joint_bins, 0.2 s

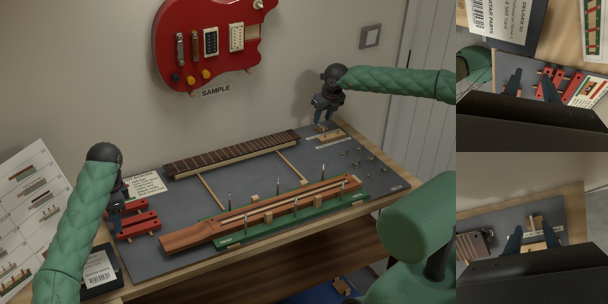R joints 119 42 -125 81 -75 66 34, 961 -351 66, 28 0 -96, 0 -100 0, 40. L joints 113 73 -96 107 101 -103 124, 676 507 133, 0 0 -100, 100 0 0, 40. Torso joints 485. Base. Camera -478 721 1150, 74 -35 -57, -44 -90 -1

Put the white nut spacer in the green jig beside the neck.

127 128 128 129 127 127 129 41 128 128 128 128 128 128 128 94 128 128 128 128
